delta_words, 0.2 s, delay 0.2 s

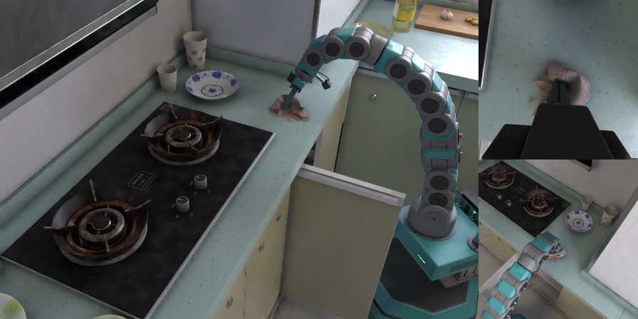R 173 964 1448, -35 93 13, 38 1 92, 2. Camera 1782, 1 64 77, 100 -1 0

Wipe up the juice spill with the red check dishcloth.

R right 39 down 1 away 56 tipaway 0 close 2
